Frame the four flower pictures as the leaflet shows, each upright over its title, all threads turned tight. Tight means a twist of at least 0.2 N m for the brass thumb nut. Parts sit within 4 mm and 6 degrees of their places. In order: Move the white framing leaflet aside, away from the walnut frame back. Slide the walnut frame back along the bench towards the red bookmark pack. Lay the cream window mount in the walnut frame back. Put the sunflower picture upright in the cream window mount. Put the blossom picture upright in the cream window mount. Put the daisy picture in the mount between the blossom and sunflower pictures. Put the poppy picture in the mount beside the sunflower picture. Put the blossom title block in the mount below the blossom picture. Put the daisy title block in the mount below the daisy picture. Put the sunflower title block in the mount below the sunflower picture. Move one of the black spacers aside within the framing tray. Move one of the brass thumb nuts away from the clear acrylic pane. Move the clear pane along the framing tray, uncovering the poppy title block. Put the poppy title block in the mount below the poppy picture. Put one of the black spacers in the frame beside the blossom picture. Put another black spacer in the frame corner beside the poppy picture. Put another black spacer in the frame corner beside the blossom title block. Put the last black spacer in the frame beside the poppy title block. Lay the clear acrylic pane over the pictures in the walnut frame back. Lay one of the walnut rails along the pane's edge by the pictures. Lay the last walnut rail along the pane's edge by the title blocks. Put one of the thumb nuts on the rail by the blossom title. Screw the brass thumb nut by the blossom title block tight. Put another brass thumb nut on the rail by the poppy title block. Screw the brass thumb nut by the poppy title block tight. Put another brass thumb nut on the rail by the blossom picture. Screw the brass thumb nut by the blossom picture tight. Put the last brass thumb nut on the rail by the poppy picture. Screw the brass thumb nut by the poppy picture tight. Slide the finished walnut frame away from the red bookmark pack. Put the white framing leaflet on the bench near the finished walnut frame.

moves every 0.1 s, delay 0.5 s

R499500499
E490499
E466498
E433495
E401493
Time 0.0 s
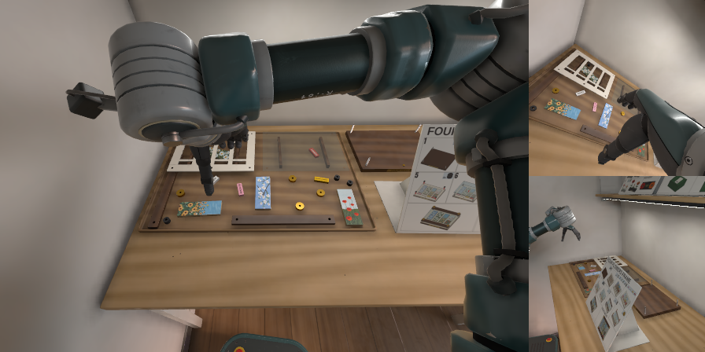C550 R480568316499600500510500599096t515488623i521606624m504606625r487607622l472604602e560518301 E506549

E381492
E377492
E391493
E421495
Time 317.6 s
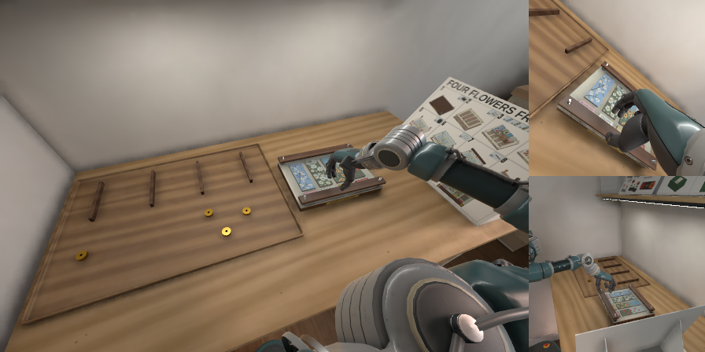C547 R554612353500600500463500593038t515520624i524573625m506573625r490540566l479539559e616561265 E462546

R437500481500486501500
R437500481500486501500
R437500481500485500500
R437500482500485500500
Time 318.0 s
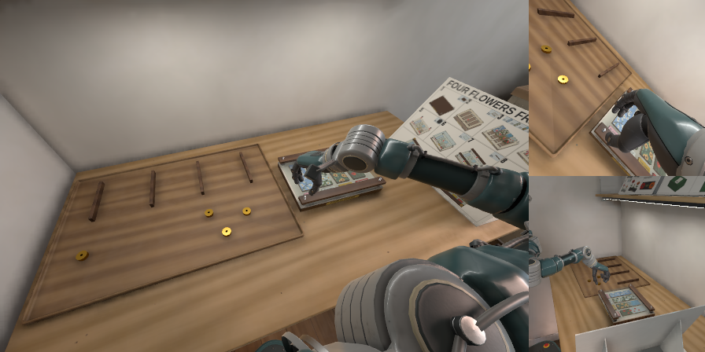C547 R532610347500600500447500585039t515520624i524574625m506574625r490540566l479539559e613560280 E462546

R437499482500486500500e450490548
R437499481500486501500e447488543
R438499482500485501500
R438499481500485500500
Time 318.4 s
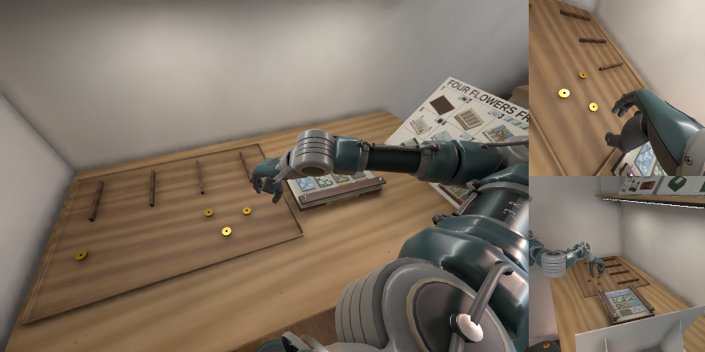C547 R504610339500600500430500571039t515520624i524574625m506574625r490540566l479539559e602556302 E462546

R438499481500486500500
R438500481500486501500
R438500481500485501500e437496514
R437500482501485501500e437495509
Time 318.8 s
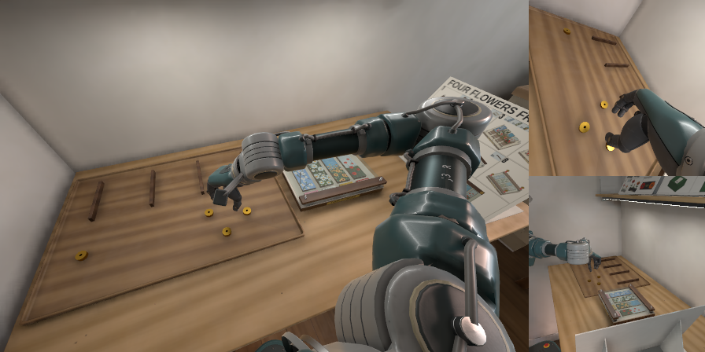C547 R477610331500600500416500554039t515520624i524574625m506574625r490540566l479539559e580551324 E462546

R437499482501485501500e439499504
R438500482500486501500e441501499
R438500482500486501500e440502494
R438502483500486501500e442506490
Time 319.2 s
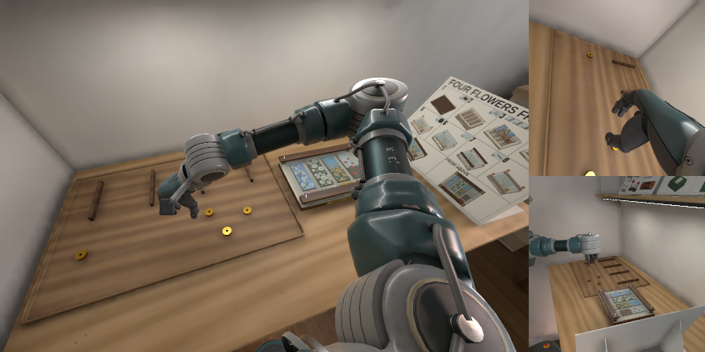C547 R447610323501600500405501532039t515520624i524574625m506574625r490540566l479539559e553548336 E462546

R438505483500486501500e441510485
R441510484501486501500
R446515485501487501500
R456521488500490501500
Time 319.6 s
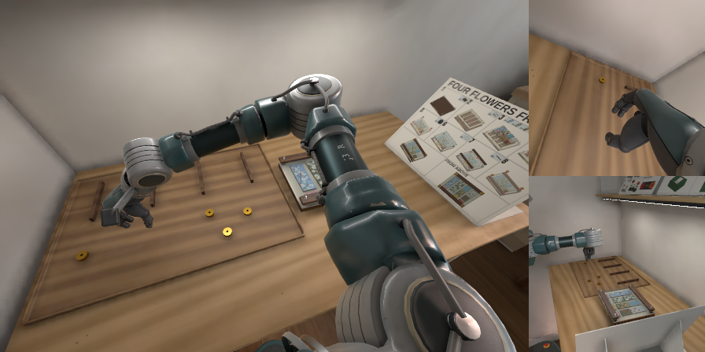C547 R420611315501600500401501511039t515520624i524574625m506574625r490540566l479539559e525547338 E462546

R467523491500493501500
R481522495501496501500
R491518498501498501500
R498511500
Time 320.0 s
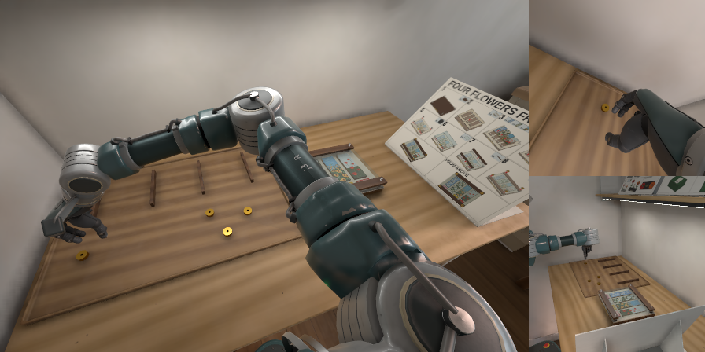C547 R395614308501600500401501490039t515520624i524574625m506574625r490540566l479539559e500551332 E462546

hold
hold
R500500500
hold
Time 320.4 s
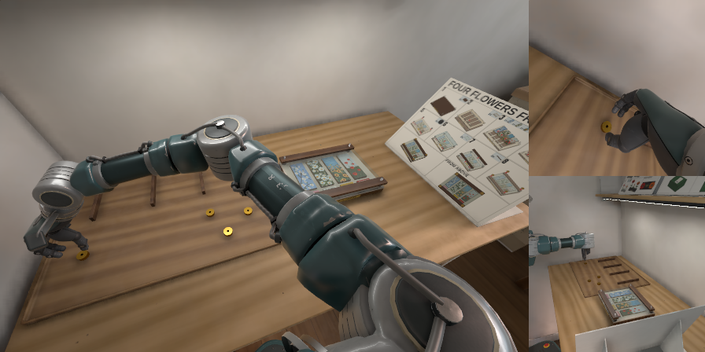C547 R383623305501600500402501480039t515520624i524574625m506574625r490540566l479539559e486560324 E462546

R500501499
R501507499e500503499
R502513500e501506499
R502515500e498509498
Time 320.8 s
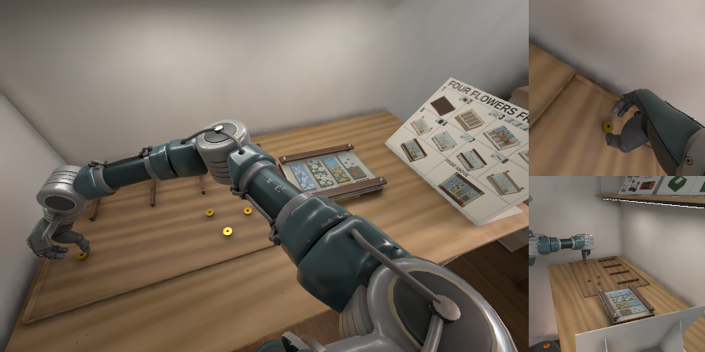C547 R382625305500600500402500480039t515520624i524574625m506574625r490540566l479539559e485562323 E462546

R501514500t500503500i500498500m500498500e499509498
R500510499t500505500i500496500m500495500e499505498
R500506499
Rt500504500i500496500m500495500
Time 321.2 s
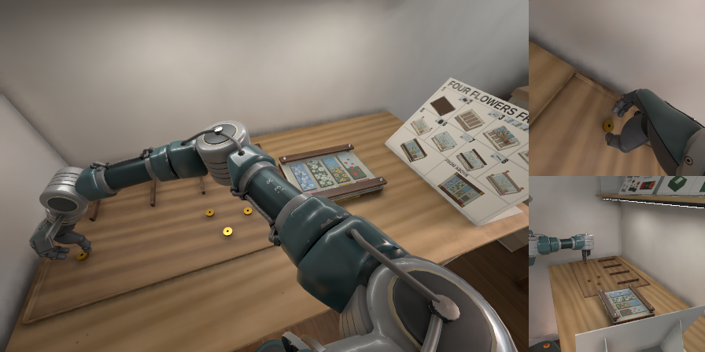C547 R382626305500600500402500480039t515520624i524574625m506574625r490540566l479539559e485563323 E462546

Rt500504500i500496500m500495500
Ri500496500m500495500
Rt500504500i500496500m500495500
R500501498t500504500i500496500m500495500
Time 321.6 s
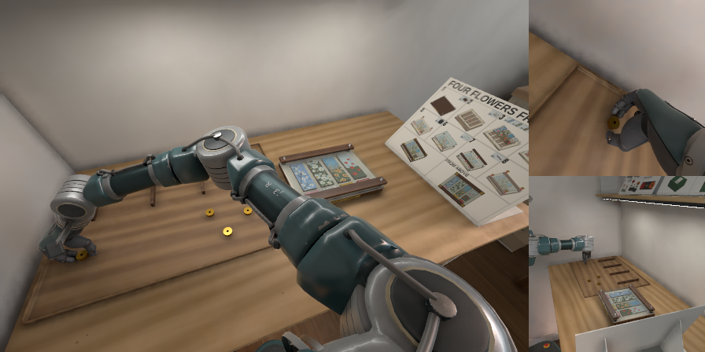C547 R382632306500600500402500480032t515523624i524571625m506571625r490540566l479539559e485565323 E462546

Rt500505500i500496500m500495500
Rt500501500i500496501m500501500
Rt500502499i500501500m500499499
Rt500507498i500499499m500497498
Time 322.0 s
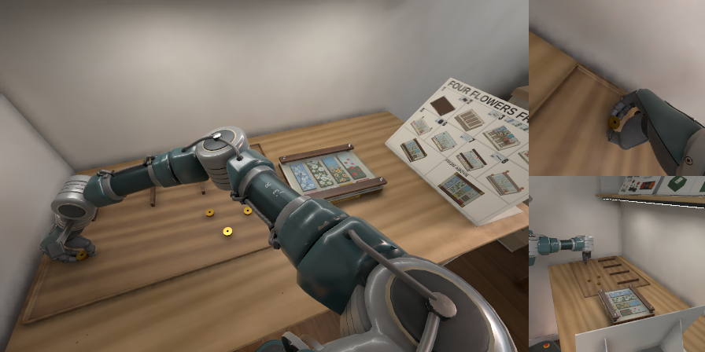C547 R382632306500600500402500480024t515527624i524566625m506565625r490540566l479539559e485565323 E462546

Rt501511497i499497498m500494498r500500497l500500498
Rt501514497i499495499m500493498
Rr500500497l501500497
Rr500500497
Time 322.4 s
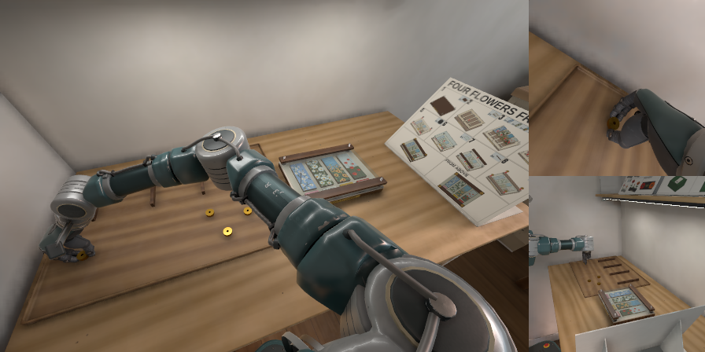C547 R382632306500600500402500480021t515527625i524562626m506563626r490540566l479539559e485565323 E462546

R500499499l501501498
R500492499r500500497l500500498
R501482499500499500500t500510498i500496499m499494498l500500498
R503472499500498500500t500508498i500497499m499495498r500501497l500500498
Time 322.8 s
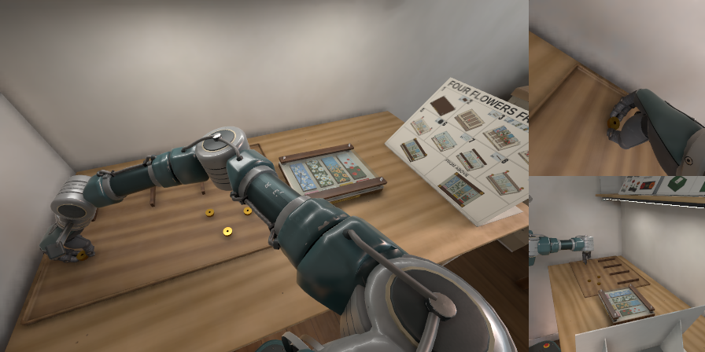C547 R382632306500600500402500480018t515528624i523562625m507562625r490540563l479539557e485565323 E462546

R508467501500497501500l500501498
R520467504500493500500r500501498
R532470508500488500500r500501499l500501499
R543475511500483500500e535495519
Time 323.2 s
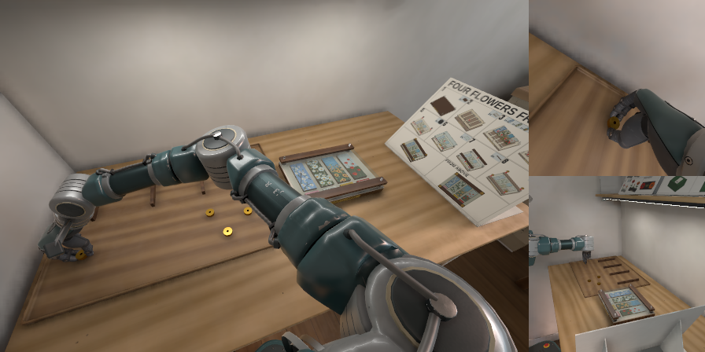C547 R382630306500600500402500480018t515529625i524562625m507562626r490540560l479540555e485565323 E462546

R551480512500479499500t501510498i499496499m500494498r499501499l500501499e543497519
R557486513499477499500t501511497m500493497e546502517
R560492514499476499500t501512496i499495498r500501499
R561497515499475499500
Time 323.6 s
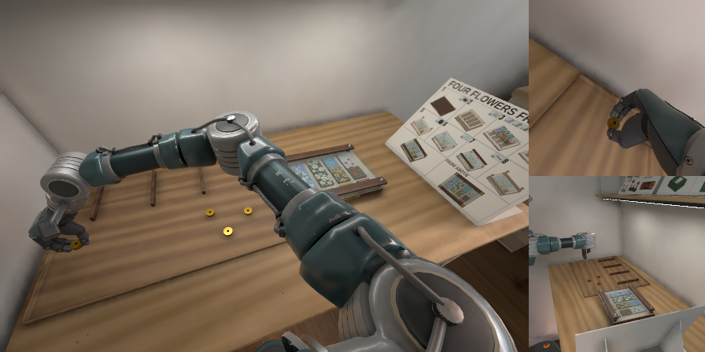C547 R388617307500600500404500472019t515529625i524562625m506562626r490541557l479541552e490559327 E462546

R562500515500475499500t500512497
R562500515500475499500e541504505
R562500515499475499500e540503502
R562500516499475499500e538503500
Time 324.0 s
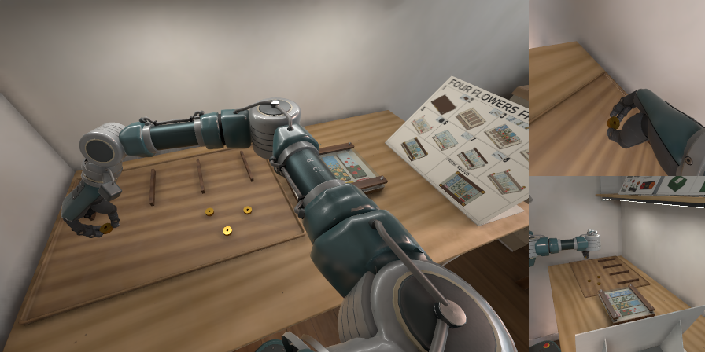C547 R410609313499600500417500445018t516529625i524562625m506562626r490542556l478542551e508557335 E462546

R562501516499475499500e535501499
R562501515500475499500e533499498
R562500515500475499500e534499496
R562500515500475499500e531498495
